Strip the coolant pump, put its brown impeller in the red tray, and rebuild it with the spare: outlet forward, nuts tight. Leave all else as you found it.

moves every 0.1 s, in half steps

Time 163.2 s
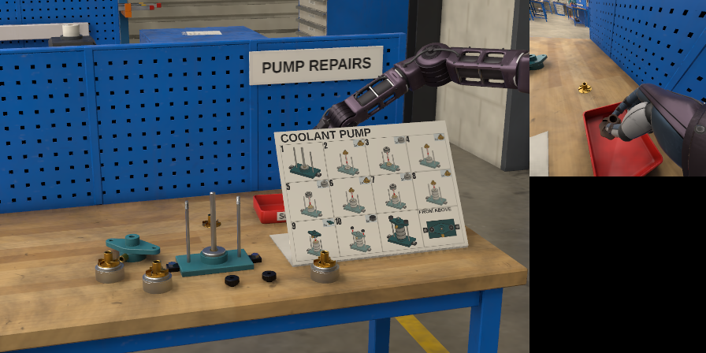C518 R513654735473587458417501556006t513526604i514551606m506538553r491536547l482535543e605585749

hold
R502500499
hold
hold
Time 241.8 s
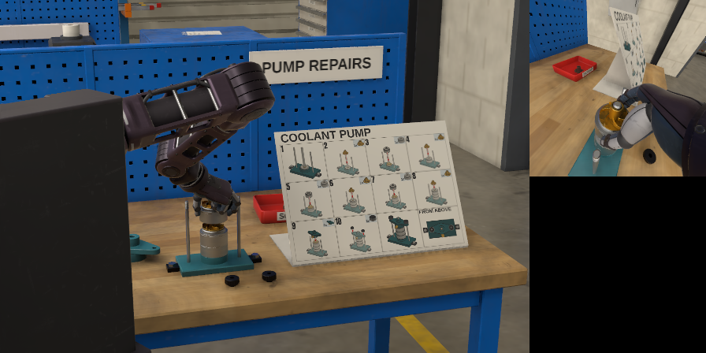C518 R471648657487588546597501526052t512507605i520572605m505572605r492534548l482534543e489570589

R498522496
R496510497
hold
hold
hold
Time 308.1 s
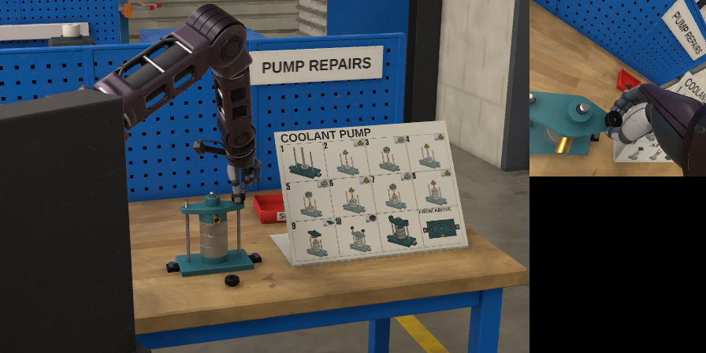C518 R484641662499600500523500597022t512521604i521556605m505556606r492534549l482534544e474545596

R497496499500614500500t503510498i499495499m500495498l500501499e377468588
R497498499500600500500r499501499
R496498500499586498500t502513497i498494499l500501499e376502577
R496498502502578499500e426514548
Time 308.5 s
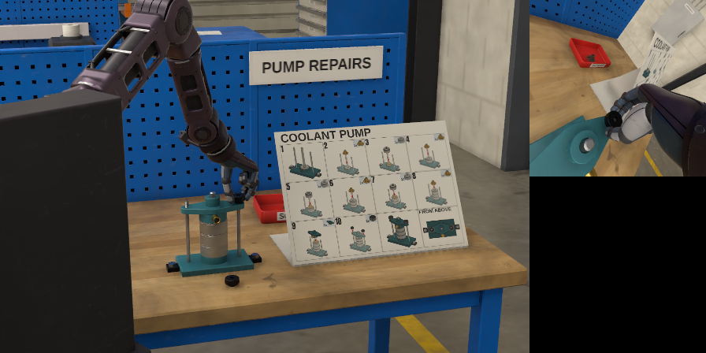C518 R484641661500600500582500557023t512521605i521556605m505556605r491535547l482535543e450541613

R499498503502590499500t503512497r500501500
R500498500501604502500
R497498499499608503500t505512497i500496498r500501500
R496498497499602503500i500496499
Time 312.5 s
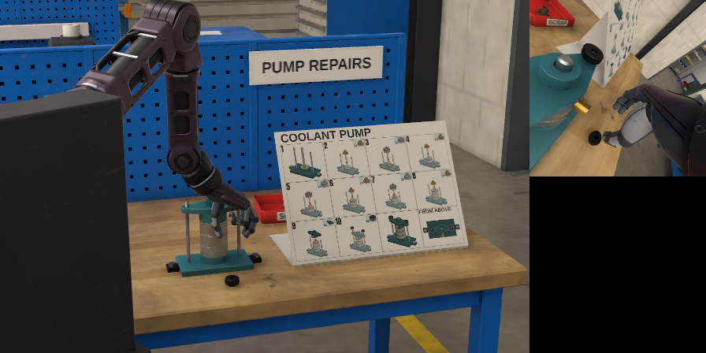C518 R482654636500600500596500528040t513513604i520565605m505566605r492534555l482533550e457544611

R496554475502468499500e572550482
R496546480502472499500e553546488
R494532485500480500500e534534491
R497518490500488500500e521520493
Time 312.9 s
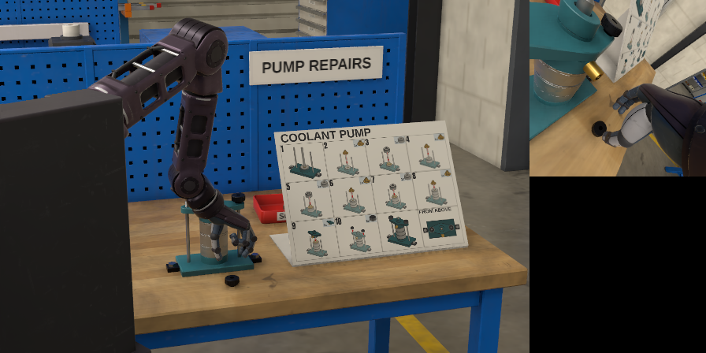C518 R481662633500600500590500544040t513513604i520565605m505566605r492534555l482533550e468553608

R497508495e515512494
R498504496e512506493
Re511506494
hold
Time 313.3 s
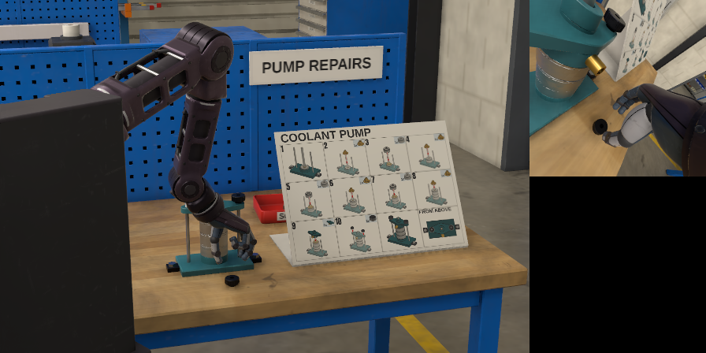C518 R481663632499600500589500545040t513513604i520565605m505566605r492534555l482533550e471555607

Re508504494
hold
hold
hold
hold
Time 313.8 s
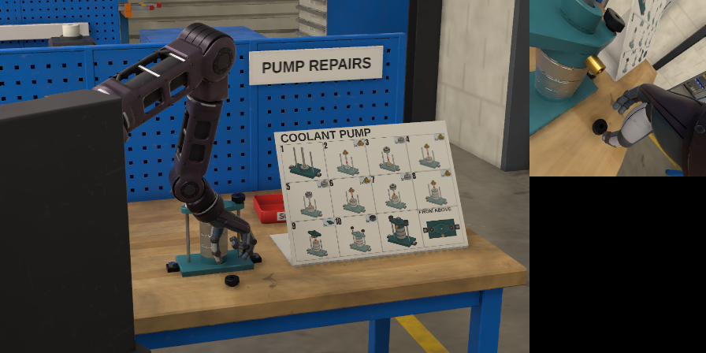C518 R481663632500600500589500545040t513513604i520565605m505566605r492534555l482533550e472555606

R499506498
R499516498e512522501
R499532498e521538498
R499542498
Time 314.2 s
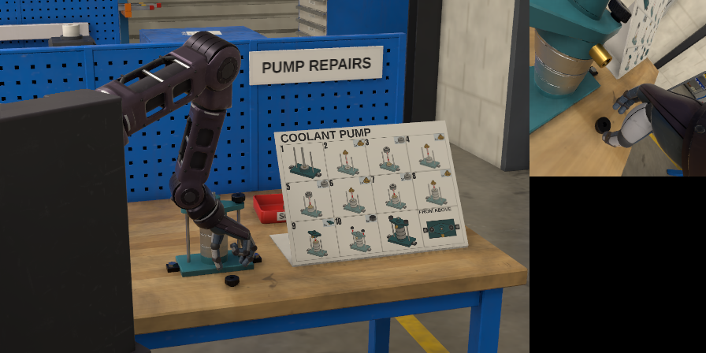C518 R482668632499600500589500545040t513513604i520565605m505566605r492534555l482533550e474559606

R500542500
R500532500t500506500i500494500m500494500
R497524499t500502500i500499500m500498500
R497518499t500508499i500497500m500496499r500500499
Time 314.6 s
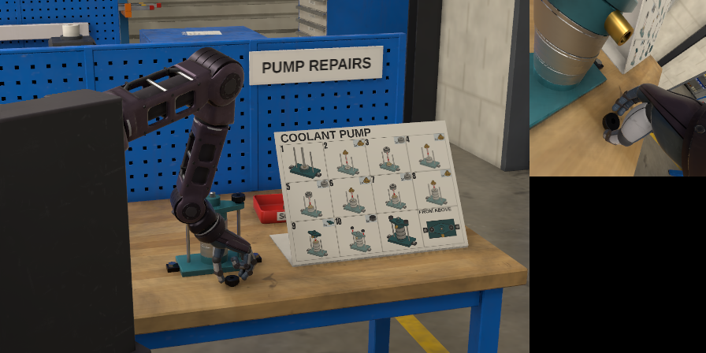C518 R482675632500600500589500545034t513516604i520563605m505563605r492534555l482533550e475566607

Rt500504500i500496500m500495500r500499500
R499504498
Rt500503500i500495500m500495500r500500501
Rt500503500i500495500m500496500
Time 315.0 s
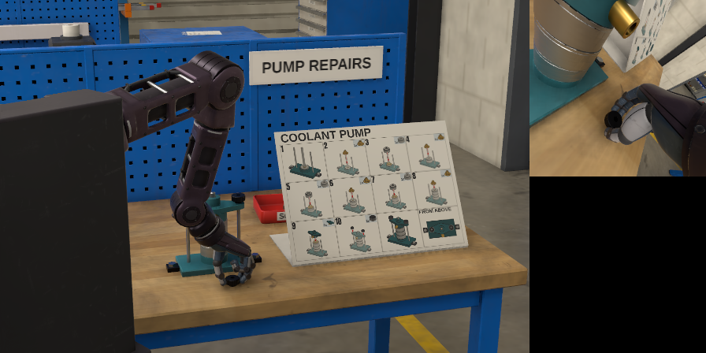C518 R482676632500600500589500545026t513519604i520558605m505558605r492533556l482533550e475568608

Ri500499499m500498499
Rt501511498i499496499m500495498r500500498l500501499
Rt502518495i499493498m500492497l501500498
Rt502519494i499492498m500492497r500500497l501500498
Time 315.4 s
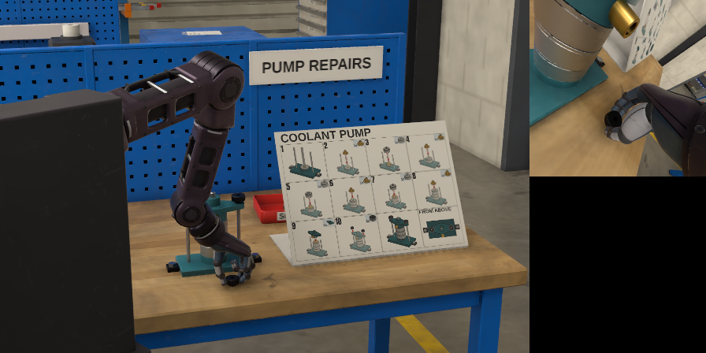C518 R482676632500600500589500545023t513521604i520558605m505557605r492534554l482533548e475568608

Rt501519495i499490498m500490497l501500498
R497494499t501518495r500500498l500500498
R497484499r500500498l500500498
R497470499i499490497r500500498l500500498
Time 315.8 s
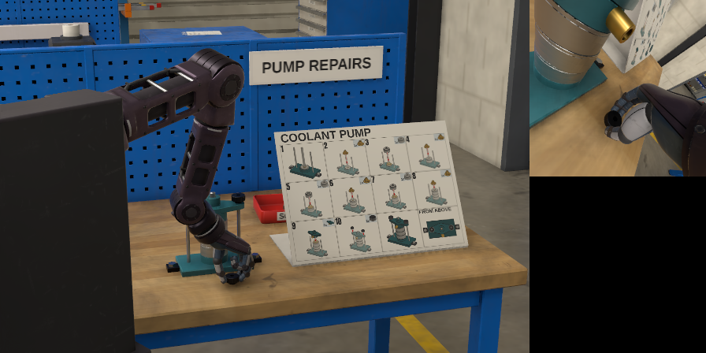C518 R482674632500600500589500545023t513521604i520557605m506556605r492533551l482533546e475567607

R497456499
R497454499500496500500r500500498l500501498
R497462499500490500500
R498466501500482500500
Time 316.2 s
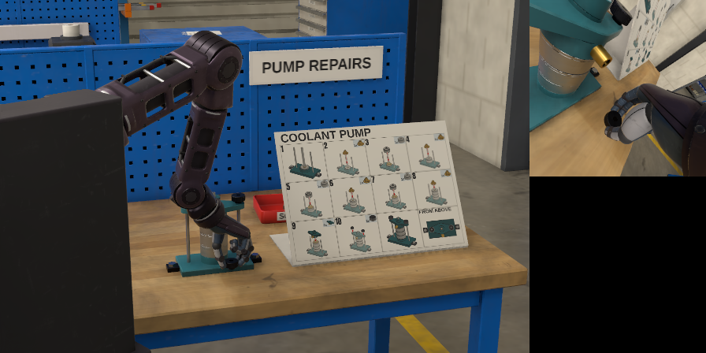C518 R481665632500600500587500549023t513521604i520557605m506556605r492533549l482534544e475559605

R497458504500474500500r500501498l500501499e505462475
R495450503500470500500e512458462
R494450501500470500500e512460459
R496458500500472500500e508466464
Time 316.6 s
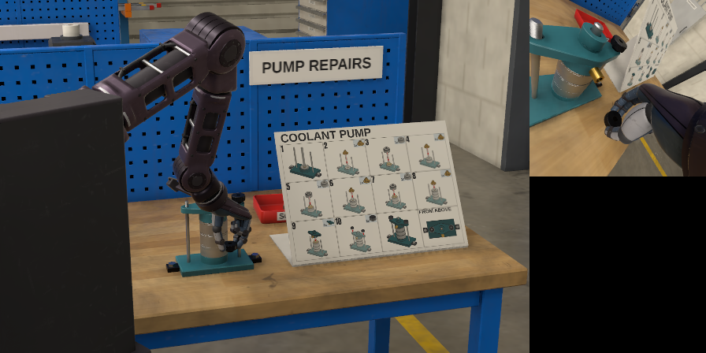C518 R481656633499600500575500566022t513521604i520557605m506556605r492534548l482535543e476550598

R496468500500474500500e504474473
R495470503500472500500r499501499
R494466506500468500500
R493460504500464500500
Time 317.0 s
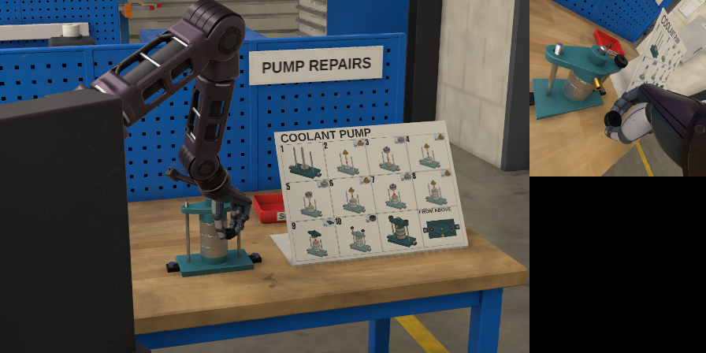C518 R480649634499600500559500581022t513521604i520557605m506556605r491535547l482535543e476544592

R493460504500464500500
R491462505500462500500
R490464507502462499500
R490466507502462499500
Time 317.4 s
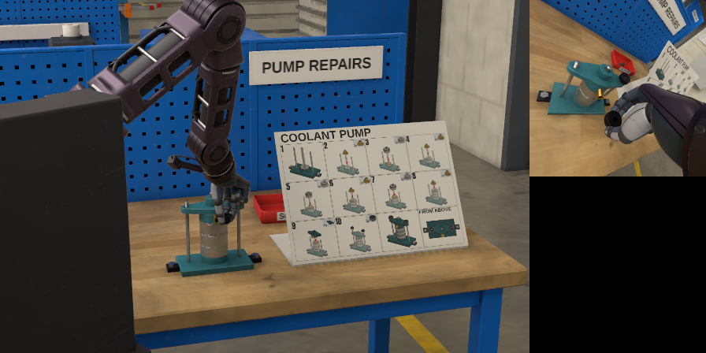C518 R479642635500600500535500594022t513521604i520557605m506556605r491535547l482535543e477538584

R489468508500464500500
R485472510500464500500
R483474511500462500500
R481478512500462500500
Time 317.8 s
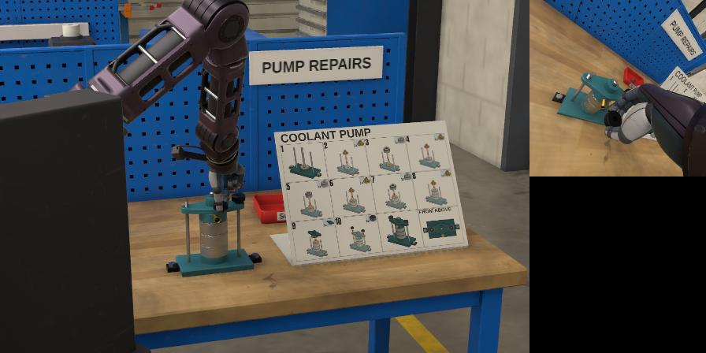C518 R476636637500600500508500600022t513521604i520557605m506556605r491535547l482535543e478536578

R481480515500462500500
R479482516500462500500
R478484518500464500500
R476488519500464500500
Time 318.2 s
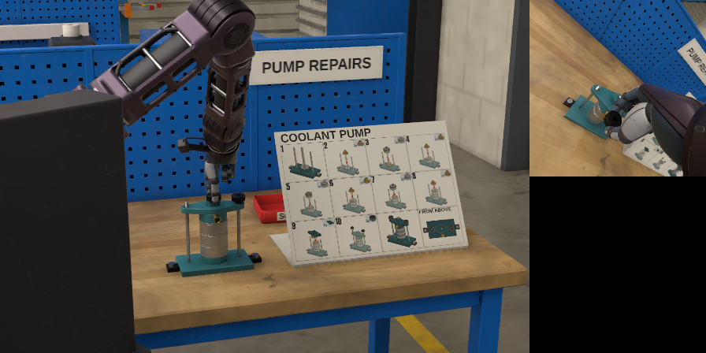C518 R472633641500600500481500598022t513521604i520557605m506556605r491535547l482535543e481538575

R475492520500462500500
R473494521500462500500
R469496523501462502500t502519494r500501500
R469498523500464500500
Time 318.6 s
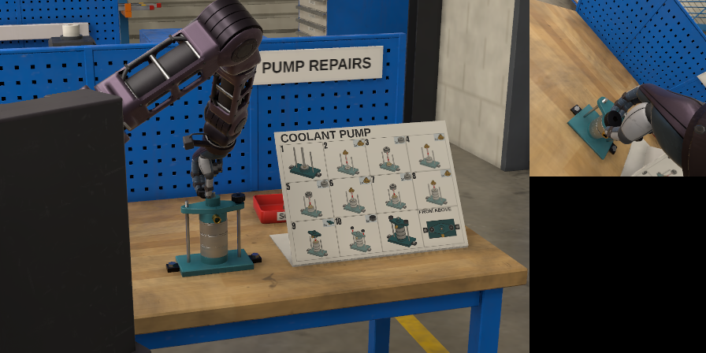C518 R467632645500600500455500589022t513521604i520557605m506556605r491535547l482535543e484543576

R468498526500464500500e516536517
R468498526500464500500e515540519
R470498525500464500500e510538524
R473500521500468500500e504528525
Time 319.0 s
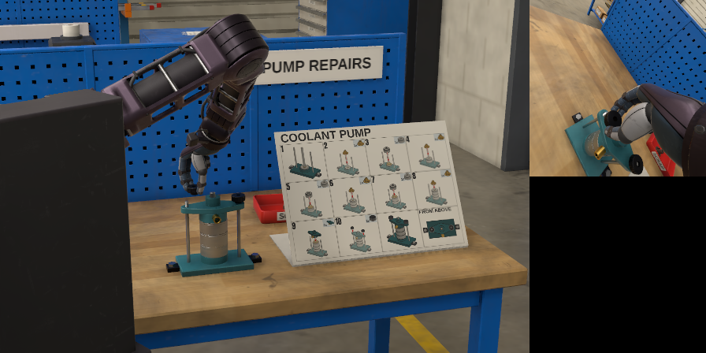C518 R461632651500600500434500575022t513521604i520557605m506556605r491536547l482535543e486550580

R475498518503474501500e503526523
R480502513502480499500e503524519
R483506511500482500500e501524522
R487512509500484500500e501524520
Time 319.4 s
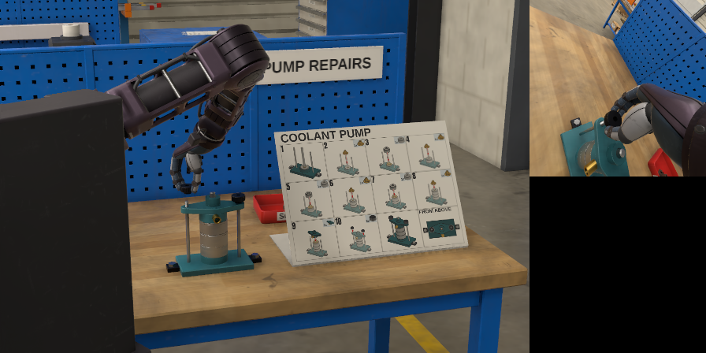C518 R458633653500600500424500565022t513521604i520557605m506556605r491536547l482535543e487554584

R491514505
R494512501
R497506499500500500500
R497502499
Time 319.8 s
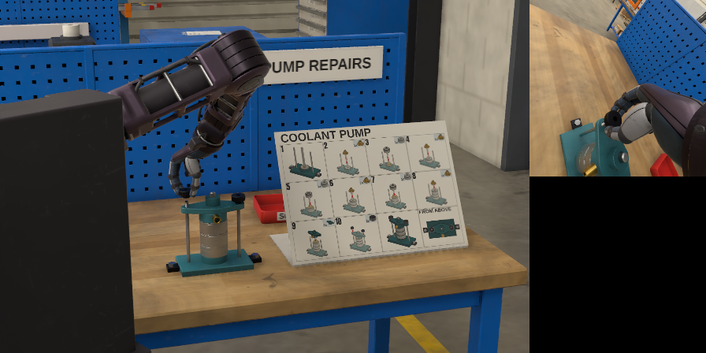C518 R457635654500600500421500562022t513521604i520557605m506556605r491536547l482535543e487556586

hold
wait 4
R498504501
R498508501
R498512501499500498500
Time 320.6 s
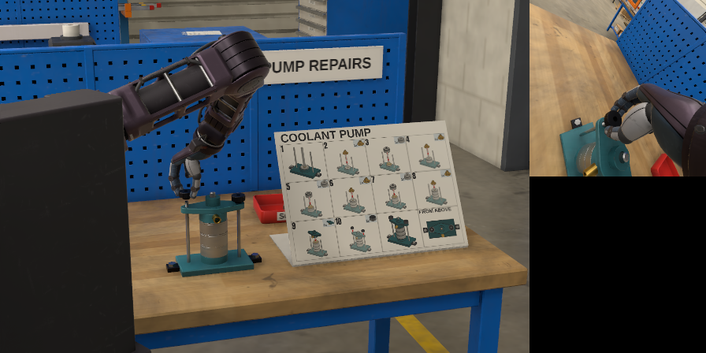C518 R457636655500600500421500562022t513521604i520557605m506556605r491536547l482535543e487557587

R499512498
R499508498
R497502499
hold
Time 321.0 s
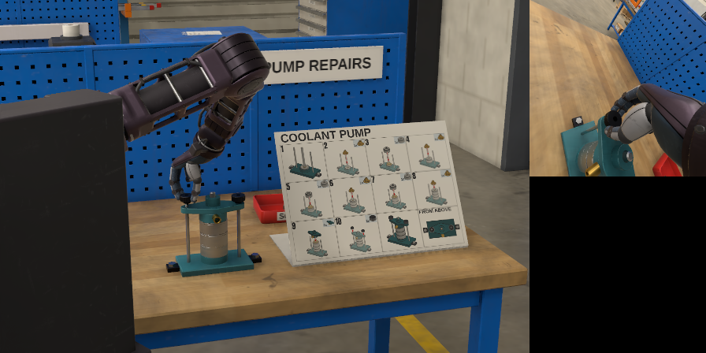C518 R458638655500600500421500562022t513521604i520557605m506556605r491536547l482535543e487558587

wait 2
R497502499t503521493i499490497m499490496
R497506499
R497506499i498489497m499489496
R497504499500508500500m499490496
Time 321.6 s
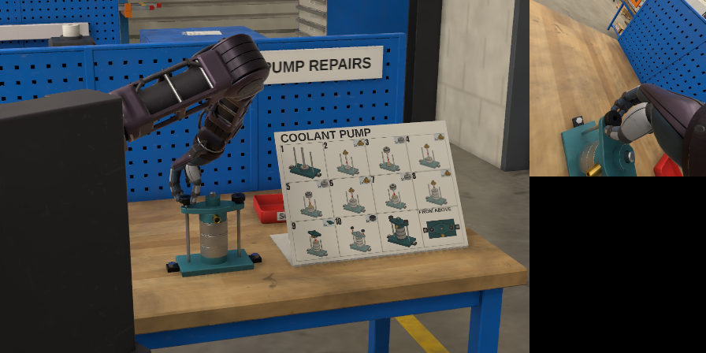C518 R457639655500600500421500562022t514522604i520557605m505556605r491536547l482535543e487558588

R497502499500546500500
R497500499500588500500t501519495i499491498m500492497
R497500499500608500500t501518495
R496500500500610500500t501516495m500493497
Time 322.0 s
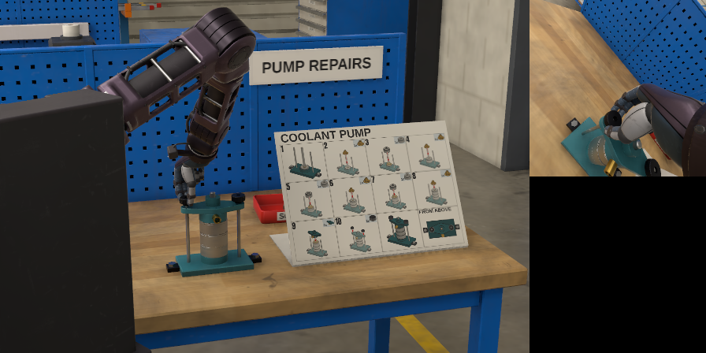C518 R458639654500600500463500593023t513521604i520557605m505556605r491536547l482535543e478545591

R496500502502612499500t501514496i499493498m500494498
R496500502502614499500t501513496i499494498m500495498
R498500501499614498500t502515496m500494498e356472574
R498500501499614498500t503520494i499493498m499493497
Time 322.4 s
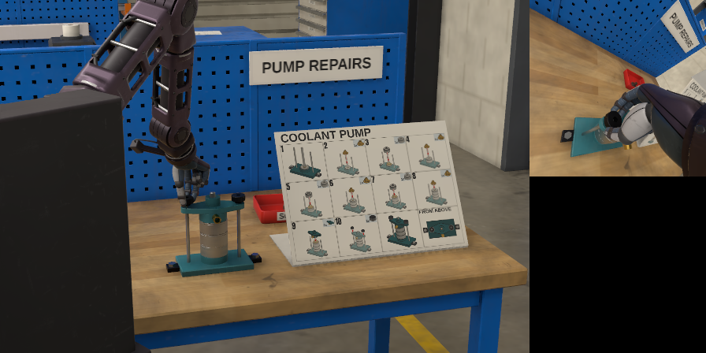C518 R458640654500600500541500591023t512520604i520556605m505556605r491536547l482535543e452535606

R498500501499600498500t503523493i499491498m499491497e343500558
R498500501502580499500
R497498504503568501500e418516525
R498498505503572501500e489516513
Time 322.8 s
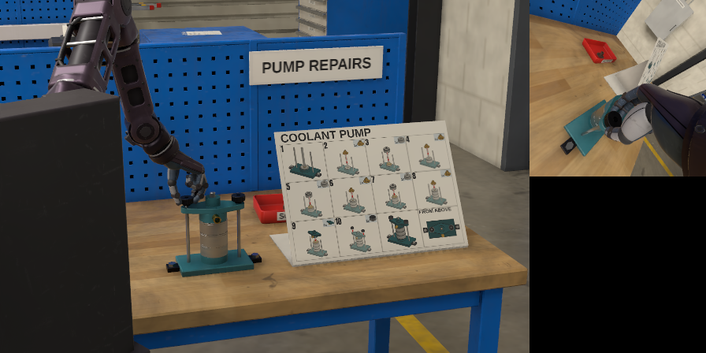C518 R458640654501600500587499549022t512521604i520556605m505555605r491536547l482535543e426536615

R500500504503586501500t504521494m500492497e559522509
R499500503499600503500t505518495i499494498m500493497e596538510
R499500503499602503500t505515496i499496499m500495498e578548515
R498500501499592503500t503510498i499497499m500497499
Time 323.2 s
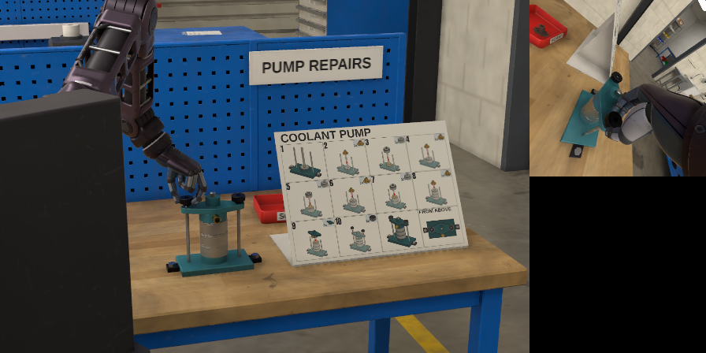C518 R458640654501600500599499484023t512520604i520556605m504555605r491536547l482535543e439542618

R496500502501560502500t500503500i500499500m500499500
R496500502501516502500t499499500i500501500m500501500
R499500503501454502500t499496500i500503500m500503500
R499498503501408502500t500495500i500504500m500504500
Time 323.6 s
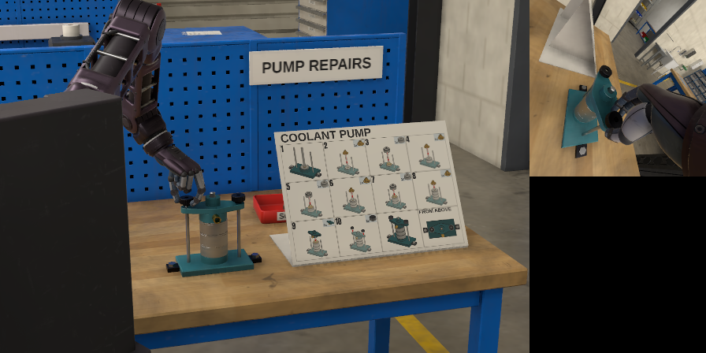C518 R457640654501600499593499464026t511519605i520558605m504557606r491536547l482535543e441544618

R500496500501386502500e531464465
R499496498501384502500t501499500m500503500r500500501l500500501e555472459
R499500498501384502500t501501500r500497503l501498503e578486454
R497500499500384500500m501501500r500498505l500498504
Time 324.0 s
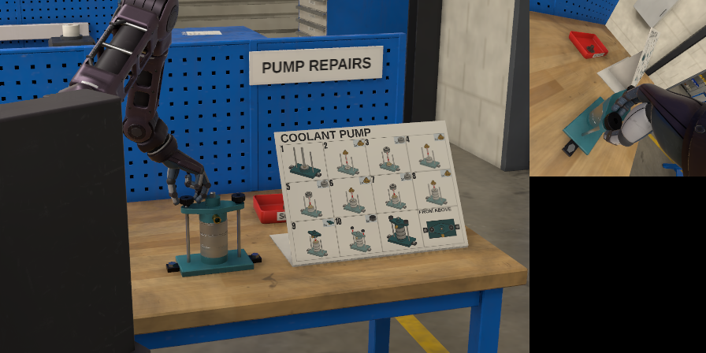C518 R458640655500600500586500551033t511515605i520561605m504561605r491535548l482534544e450538610

R496500500500384500500t501501500m501501500r500499503l500499502
R496498500501384502500t501501500r500500502l500500501
R496498497501384502500r500500502l501500501
R499500498502384499500t500505500i500495500m500494500r500500504l501500504
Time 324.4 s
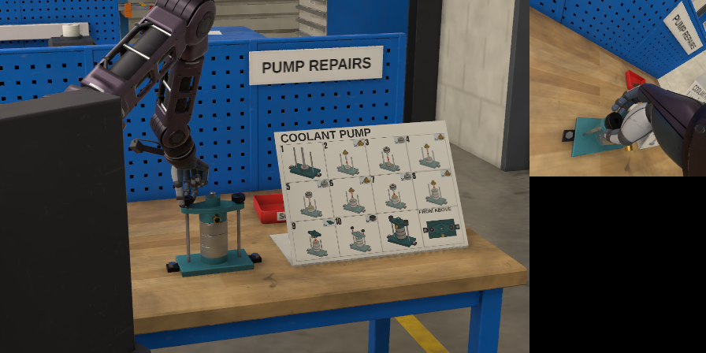C518 R457640655500600499530501595032t512516605i520561605m505562605r491534552l482533547e466539599

R499500498502384499500t500505500
R500500500500384500500t500505500l500500502
R500498500500386500500t500504499m500499499
R500498500500400500500t501512497i499496499m500495498r500500498l500500498
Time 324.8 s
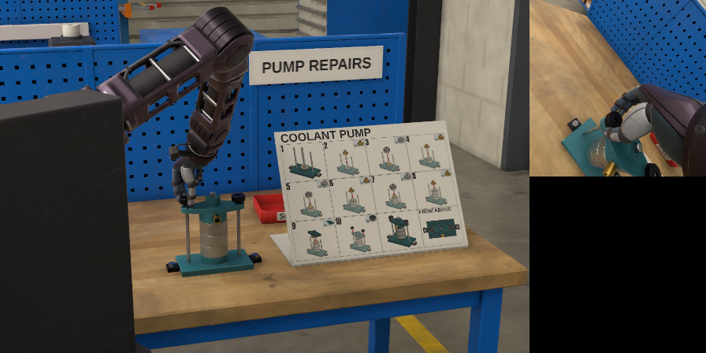C518 R457640654500600500440500580025t513519605i520557606m505558606r491534556l482533550e481550590

R500498500500442500500t501520494i499491497m500491496
R498498501500480500500t500521493i499490497m499490496r500500497l501500498
Rt500522493i498488496m499488495l501500498
R498498501t499517495i499491497m500491497r500500498
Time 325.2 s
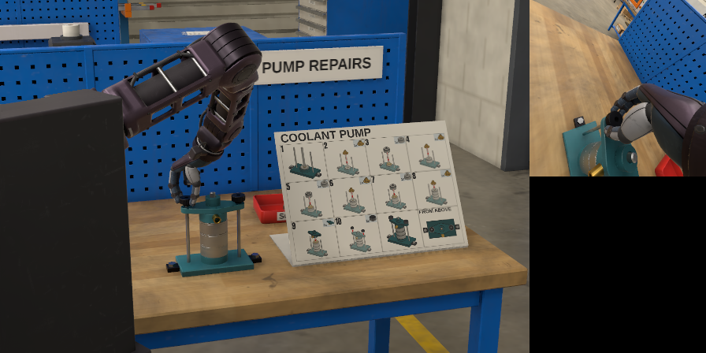C518 R457640654500600500421500561022t514521604i520556605m505557605r492534552l483533547e483554591

Rt499515496i499492498m500492498r500500498l500500498
R498498501500534500500r500500498l500500498
R498498501500578500500r500500498
R498498501500608500500t499517495m500491497r500500498l500501498
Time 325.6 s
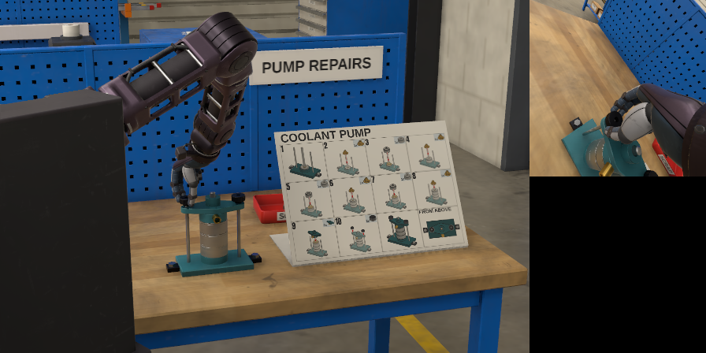C518 R457640654500600500448500585023t513521604i520556605m505557606r492533550l482533545e481550590

R498498501502616499500t500519494i498491497m500490496r500501498
R498498501502616499500t501521493i498490497e420446549
R499498503500614500500t502520494i498491498r500501499l500501499
R501498502500616500500r500501499
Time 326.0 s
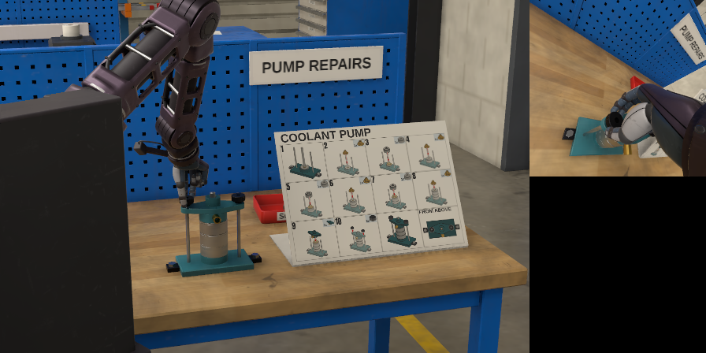C518 R457640655499600500528500596022t511521604i520555605m506557605r492535548l482534544e466538599

R500498500501616497500i499492498l500501499
R500498500501614497500t502518495i499493498m499492497r500501499e439508548
R500498500500614500500t502515496i499494498m499493497
R501500497498616501500t502513497i499496499m500494498r500501499
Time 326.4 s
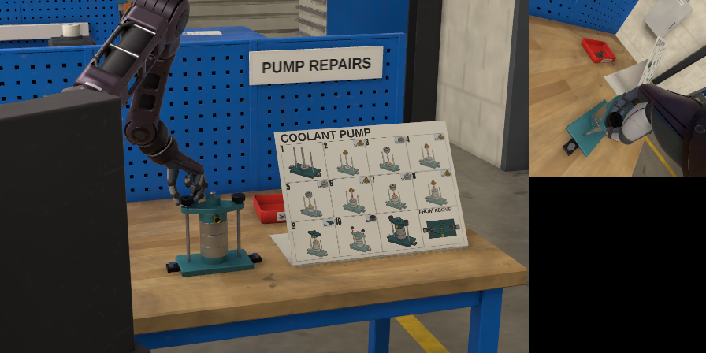C518 R457640655500600501590500544023t511521604i520555605m505557605r492536547l482535543e453539609

R501500497500616500500t502512497
R498498496500612500500e483540536
R498498496500606500500e472534533
R498500496499578503500t501505499i500498499m500497499e467522527
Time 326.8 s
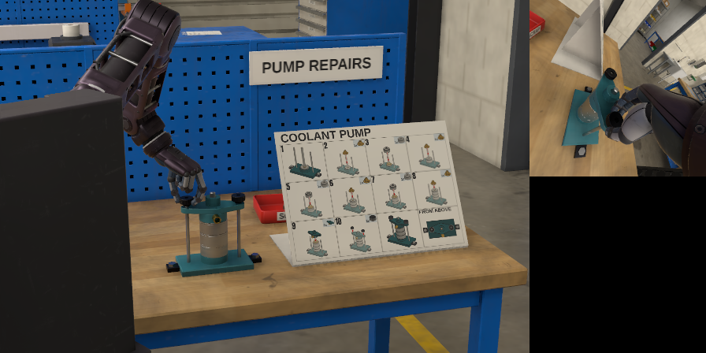C518 R457640655501600500595499468023t512521604i520556605m506557606r492536547l482535543e448546617

R496500497501540502500t500499500i500501500m499500500
R496498497500482500500t500497500i500502500m500502500e486488499
R498498496500426500500t500495500i500504500m500504500
R499498498500394500500
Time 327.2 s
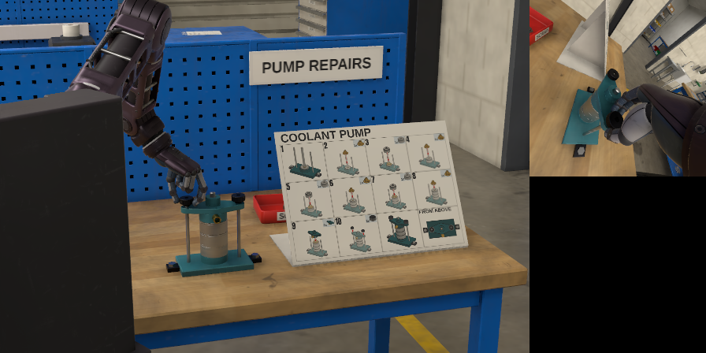C518 R457640655500600500600500491030t512517604i520560605m506561606r492536547l482535543e444544617

R499498498500384500500i500503500m500502500r500500501l500500501e522462465
R501498497500384500500t501500500r500499504l500499503e554476460
R499500498500384500500r500499503l500499502
R499500498501386502500r500498505l501498504
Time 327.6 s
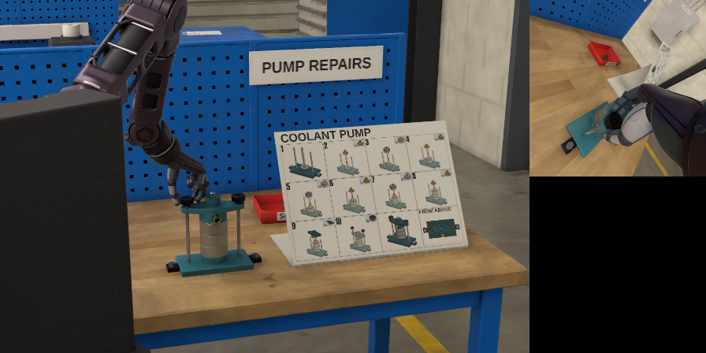C518 R457640655500600500573500568033t512516604i520562605m506562606r492535550l482534545e452538609

R496500497500386500500r500500503l500500503
R496498497500386500500r500500503
R499500498500384500500t500502500i500497500m500497499r500500503l500499503
R501500497500384500500t500505500i500495500m500494499
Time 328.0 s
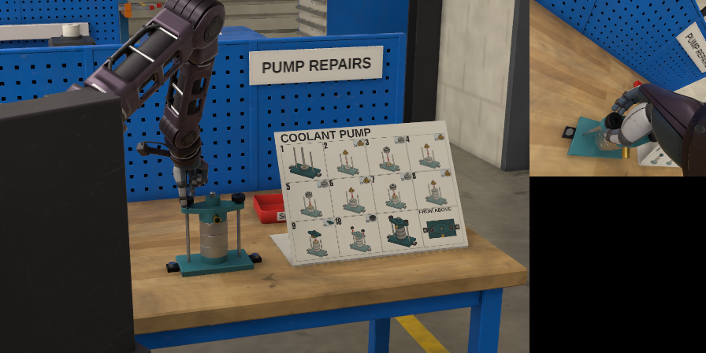C518 R457640654500600500498500600030t512517604i520560605m506561605r492534554l482533549e468539598

R499500498500384500500i500494500
R500498500500386500500t500504500m500496500
R500500500500388500500t500505499i499498499m500498499
R500500500500450500500t501514497i499494498m500495498r500500498l501501498
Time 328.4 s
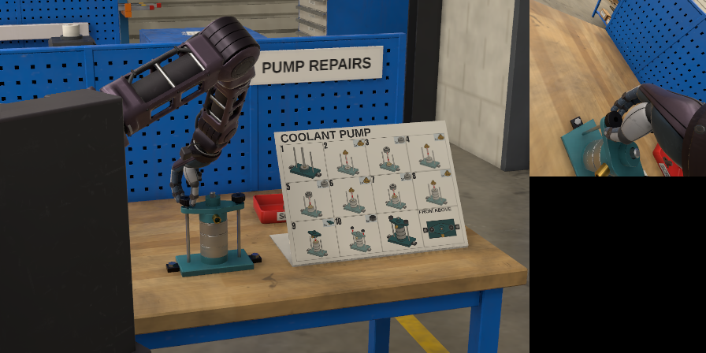C518 R457640654500600500429500570025t513520604i520557605m506557605r492534555l482532550e482552590

R497500499500540500500t501521493i498490496m499491496
R496498500500598500500r500500497
R496498500500614500500t501519494i499490497l500500498
R496498502500616500500t503521494i499489498m500490497r500500498e416444551
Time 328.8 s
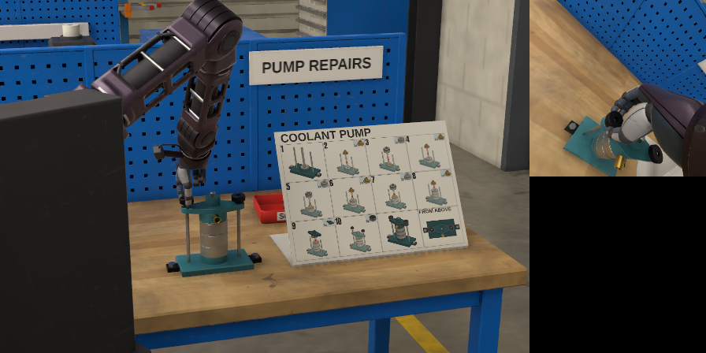C518 R457640654500600499486501599022t511521604i520556605m505557604r492534552l482533547e475543593

R498498501502618499500r500500498l500500498
R498498501502616499500t504521493r500500498l500500498e402472563
R498498501502616499500t504520494i498491497m500492497r500500498e416490556
R498498501500616500500t504517495i498492497m500493497r500500498l500501498e435506548
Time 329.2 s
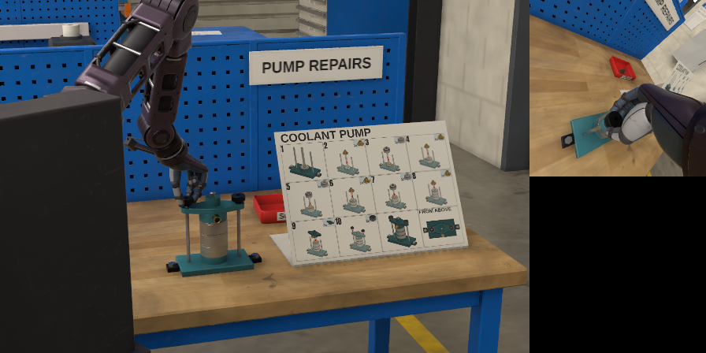C518 R457640654500600501565499576022t511521604i521555605m505556605r492534550l482533545e457537605

R498498501500614500500t504514496i498494498m500495498r500500498
R498498501500616500500t504513497i498495499l500501498
R497498499500616500500t503515496i499494498r499501499
R497500499501612502500t503519495i499492498m500493498l500501499e480540535
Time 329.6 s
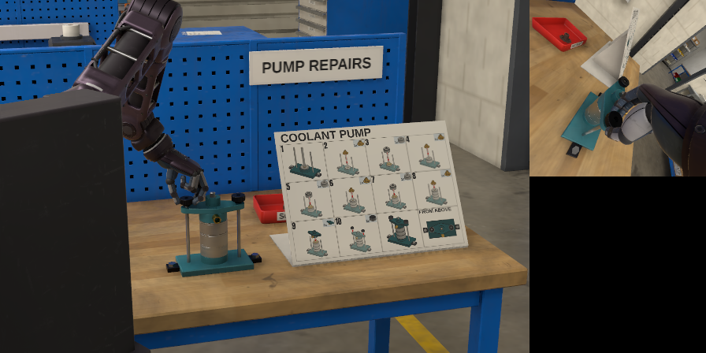C518 R457640654501600500599499514023t512521604i520556605m505556605r492534548l482534543e449542614

R497500499501606502500t503518495e478536532
R497498499501578502500t501508498i499496499m500497499e477526526
R498498501499542503500t500499500i499500500m500500499r501499500l500499500
R498498501500482500500t500496500i499502500m500502500e484490499
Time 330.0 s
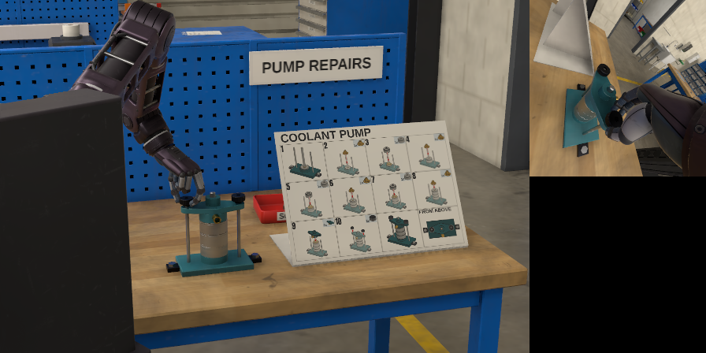C518 R457640654500600500591500459025t511520604i520557606m505558605r492534548l482535543e445547619

R500500500500426500500t501495500i499504500m500503500
R499498498502392499500i500503500
R499496498500384500500t500498500i500503500r500500501l500500501e524462465
R499496498500384500500r499500503l501499503e555476459
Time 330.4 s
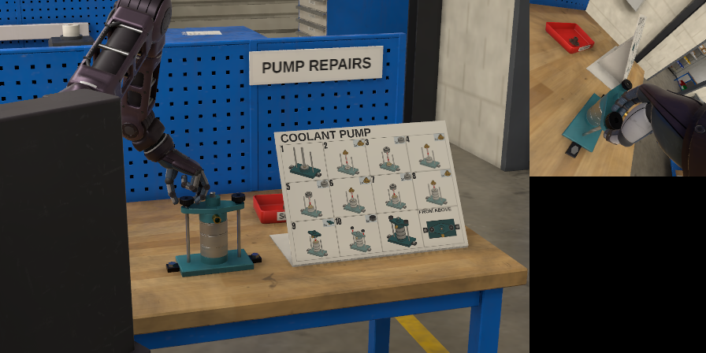C518 R457640655501600500595499532032t512516604i520561606m505561605r492534548l481534544e445539614

R499500498500384500500m500501500r500499503l500499502
R496502497501384502500t500501500r500500505l501499504
R496500497500384500500r500500504
R497498499500384500500l500500503
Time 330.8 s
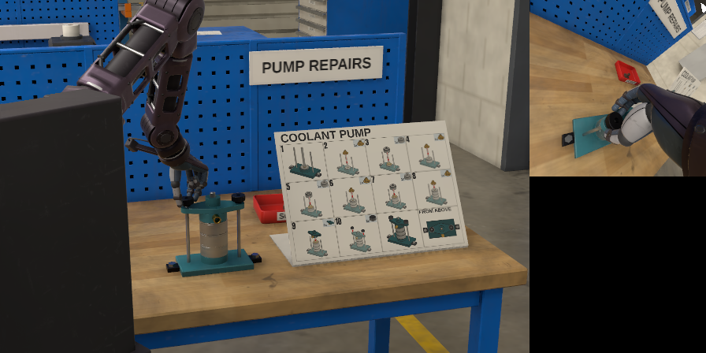C518 R457640655500600500539500592032t512517604i520562605m505562605r492533554l482533548e459537604

R499498498500384500500t500502500i500497500m501498500r500500502l500500503
R501500497500384500500t500504500i500494500m501495500
R501500497500384500500t500504500r500500501
R500500500500384500500t500504500m500496500
